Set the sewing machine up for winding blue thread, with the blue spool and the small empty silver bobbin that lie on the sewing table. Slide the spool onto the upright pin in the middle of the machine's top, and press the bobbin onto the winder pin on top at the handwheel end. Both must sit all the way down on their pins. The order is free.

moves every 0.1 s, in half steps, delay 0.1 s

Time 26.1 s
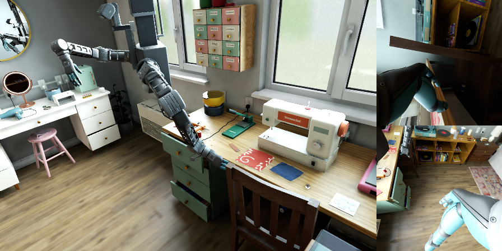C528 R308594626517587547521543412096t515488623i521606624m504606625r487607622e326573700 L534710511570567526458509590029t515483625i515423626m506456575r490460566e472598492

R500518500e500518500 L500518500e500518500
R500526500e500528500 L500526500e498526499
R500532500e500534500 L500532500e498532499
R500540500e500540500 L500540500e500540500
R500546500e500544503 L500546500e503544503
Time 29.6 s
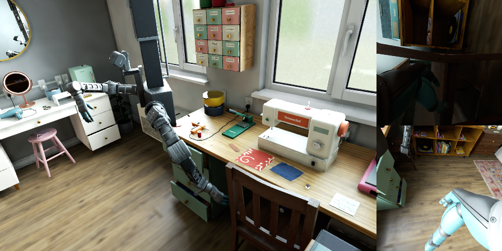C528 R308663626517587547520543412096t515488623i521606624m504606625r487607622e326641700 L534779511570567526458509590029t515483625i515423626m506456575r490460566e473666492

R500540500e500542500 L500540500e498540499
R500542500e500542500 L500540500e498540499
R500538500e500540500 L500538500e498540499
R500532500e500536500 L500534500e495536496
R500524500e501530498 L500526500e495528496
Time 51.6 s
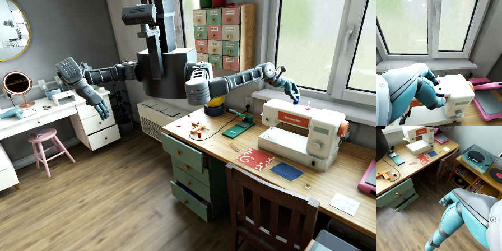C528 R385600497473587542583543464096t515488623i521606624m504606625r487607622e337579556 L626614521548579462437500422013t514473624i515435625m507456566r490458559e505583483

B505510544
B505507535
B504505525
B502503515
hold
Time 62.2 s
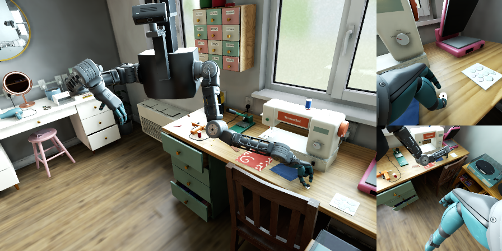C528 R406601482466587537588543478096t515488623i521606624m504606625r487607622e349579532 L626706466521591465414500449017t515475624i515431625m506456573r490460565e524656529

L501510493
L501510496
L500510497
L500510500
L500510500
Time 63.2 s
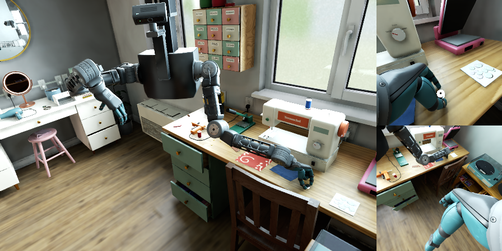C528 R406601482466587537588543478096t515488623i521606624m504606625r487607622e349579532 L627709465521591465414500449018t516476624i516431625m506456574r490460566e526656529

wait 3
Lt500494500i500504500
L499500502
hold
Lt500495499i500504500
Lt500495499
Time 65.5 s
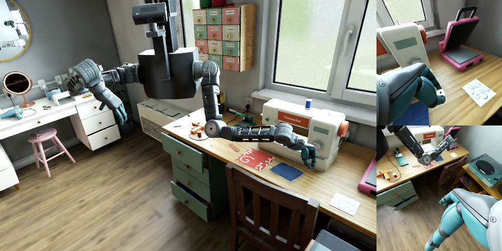C528 R406601482466587537588543478096t515488623i521606624m504606625r487607622e349579532 L628678468522591466416500446005t515467624i515438625m507456565r490459557e523652522

L509394515500490500500m500499499r500498499
L507394516500488500500
L509394518500488500500
L511396519500490500500
L514398524500488500500
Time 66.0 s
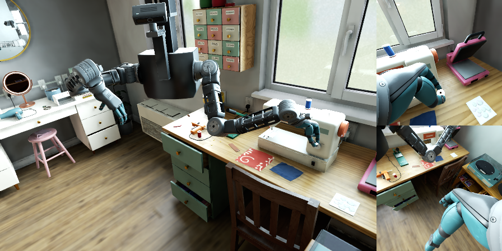C528 R406601482466587537588543478096t515488623i521606624m504606625r487607622e349579532 L631650472526591468422500438006t515467624i515438625m507455563r490457556e527645513

L517398529500488500500
L521404538500490500500
L528412548500490500500
L535430565502490501500e550472492
L542454578500490500500e552484503
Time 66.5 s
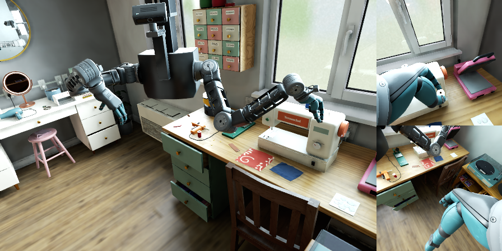C528 R406601482466587537588543478096t515488623i521606624m504606625r487607622e349579533 L636624481529591471428500430006t515467624i515438625m507455563r490457556e536634505

L548484587500490500500
L549508591500492500500
L552518591500494500500
L553524587500496500500
L551522574
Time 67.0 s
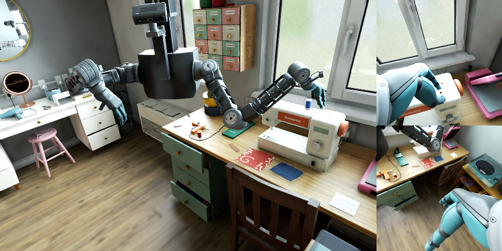C528 R406601482466587537588543478096t515488623i521606624m504606625r487607622e349579533 L649620504530591473434500425006t515467624i515438625m507455563r490457556e547633508

L543520555501498498500
L531514535
L519510518
L509504508
L503502503
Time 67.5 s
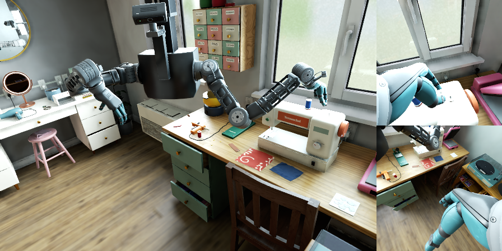C528 R406601482466587537588543478096t515488623i521606624m504606625r487607622e349579533 L659625517531591474435500424006t515467624i515438625m507455563r490457556e553634512

hold
hold
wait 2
L509508492
L518518484
L522524479
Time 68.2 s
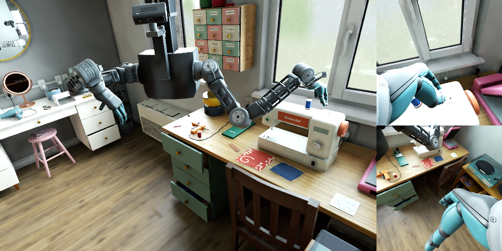C528 R406601482466587537588543478096t515488623i521606624m504606625r487607622e349579532 L660625517531591474435500424006t515467624i515438625m507455563r490457556e554634512

L521526481
L514520489
L509512495
L504506498
hold
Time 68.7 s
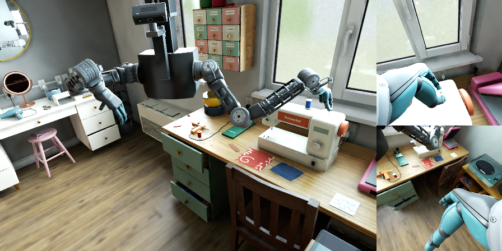C528 R406601482466587537588543478096t515488623i521606624m504606625r487607622e349579532 L664631513531591474435500424006t515467624i515438625m507455563r490457556e554633512

hold
hold
L499504502
L499510502
L498516499
L498516499e497510507
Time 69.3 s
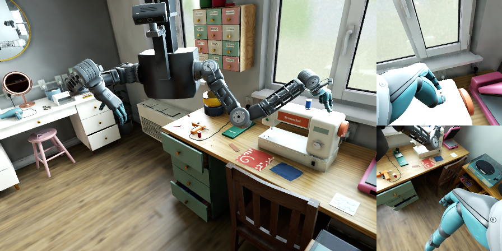C528 R406601482466587537588543478096t515488623i521606624m504606625r487607622e349579532 L664632513531591474435500424006t515467624i515438625m507455563r490457556e554634512

L498514499e497510507
L498514499
L498510499
hold
hold
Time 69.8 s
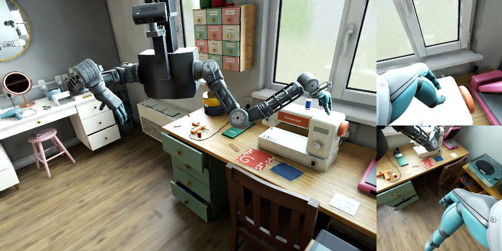C528 R406601482466587537588543478096t515488623i521606624m504606625r487607622e349579532 L664635513531591474435500424006t515467624i515438625m507455563r490457556e553636514

L500500500t501485495i503515495
Lt500495499i501505499
L502498501t500501500i500499500
L502496501t500503500i499497500
L500488500t500504500i499495500
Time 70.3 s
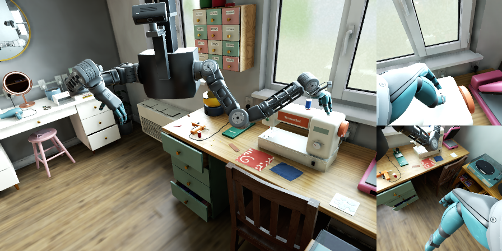C528 R406601482466587537588543478096t515488623i521606624m504606625r487607622e349579533 L664635513531591474435500424008t515469624i516436625m507455563r490457556e553636514

L500480500
L500476500t500504500i500498500m500501502r500501502
L499478502m500501506r500502506
L499486502t500503500i500499500m500502507r500503506
Lm500501507r500502507
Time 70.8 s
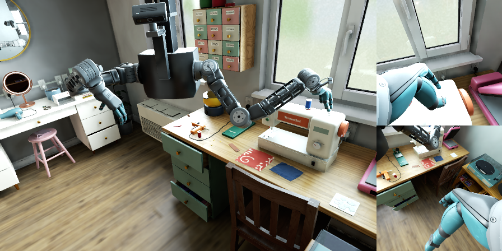C528 R406601482466587537588543478096t515488623i521606624m504606625r487607622e349579533 L664630513531591474435500424014t515474624i515432625m507456567r490458559e555634513

Lm499500505r500501505
hold
Lt500496500i500504500m500499503r500500502
hold
Lt500496500i500505500m500500501
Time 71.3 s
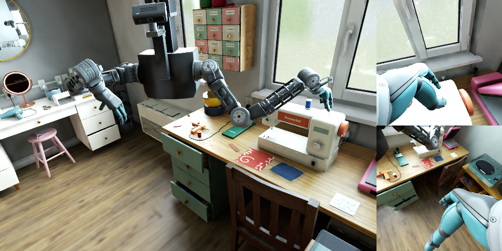C528 R406601482466587537588543478096t515488623i521606624m504606625r487607622e349579533 L664630513531591474435500424014t515473624i515433625m506457574r490460566e555634513

Lt500496500i500505500
Li500505500
Lt500497500i501505500
Lt500497500i501505500
Lt500497500i501505500
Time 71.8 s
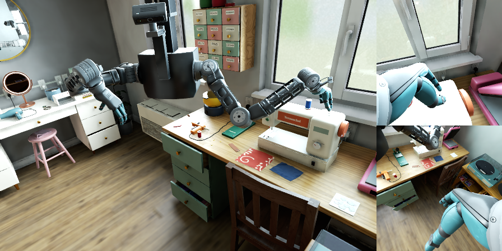C528 R406601482466587537588543478096t515488623i521606624m504606625r487607622e349579533 L664630513531591474435500424005t515468624i516440625m506457574r490460566e555634513

Lt500497500i500505500
Lt500496500i500505500
Li500505500
Lt500496500i501505499
L500502500t500496500i501503499
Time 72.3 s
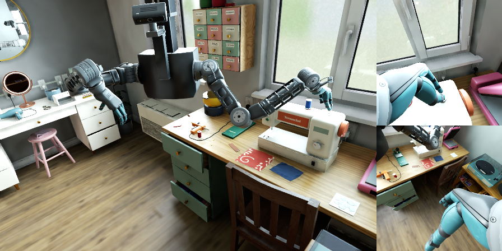C528 R406601482466587537588543478096t515488623i521606624m504606625r487607622e349579533 L664630513531591474435500424000t515463624i516447626m506457574r490460566e555634513

L500508500
L500514500t500496500i500501500
L498518499t500499500i500501500
L497518497t500492497i501509497m500500499r500500499
L497516497t501490496i502511496m500500497r500500497
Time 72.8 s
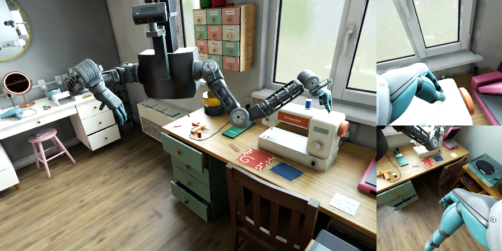C528 R406601482466587537588543478096t515488623i521606624m504606625r487607622e349579533 L664633513531591474435500424000t515460625i517448626m506457574r490460566e554635513

L495516496t500491497i501509497
L494516498t501490497i502509497m500500497r500500497
Lt501489496i501510496m500500497r500500497
Lt501488496i502511496m500500497
L497516497t501487495i501512495m500500497r500499498
Lt502486495i502513495r500499498
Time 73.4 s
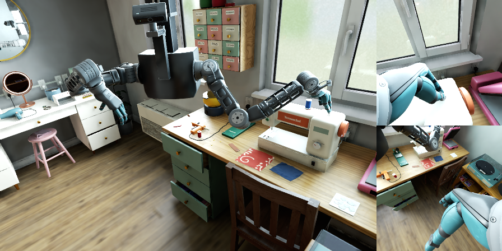C528 R406601482466587537588543478096t515488623i521606624m504606625r487607622e349579533 L664633513532591474435501424000t515460624i517450625m506457569r490460561e553636513

L494522498t502485494i502514494m500499498
L493528497t502483494i503515494m500499498r500499498
L491534495t502482493i503515493
L489540494t502481493i503516493m500500498
L488546493t503480492i504517492r500499499
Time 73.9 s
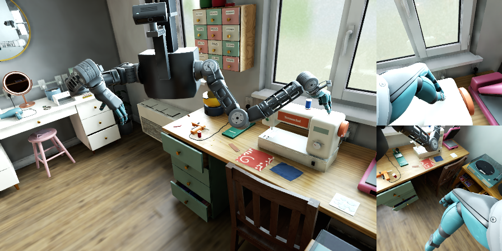C528 R407601482467587537588543478096t515488623i521606624m504606625r487607622e349579533 L664634513533591474435502424000t514461624i517451625m506456566r490458558e552636513

L486550491t503478491i504518491r500499498
L486552491t503477491i504519491m500499499
Lm500499499
hold
Lm500500499
L488548493t503478491i504518491
L493524497t502490496i502506497m500501502r500501502
